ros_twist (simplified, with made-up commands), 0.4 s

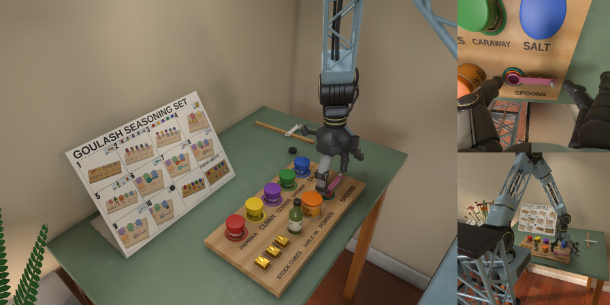R 504 -202 56, -12 -1 -99, 10 -99 0, 121, tips 0 -73 176, 30 123 158, 0 70 178, -30 123 158. Camera 166 518 686, 60 -55 -58, -70 -72 -5

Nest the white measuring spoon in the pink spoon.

twist: {linear: {x: 0.146, y: -0.111, z: 0.027}, angular: {x: -0.02, y: -0.07, z: 0.85}}
gripper: {position: 0.097}
thumb: {thumb_x: 0.000, thumb_y: 0.033, thumb_z: 0.000}
index: {index_x: 0.000, index_y: 0.000, index_z: 0.000}
middle: {middle_x: 0.000, middle_y: -0.033, middle_z: 0.000}
ring: {ring_x: 0.000, ring_y: 0.000, ring_z: 0.000}
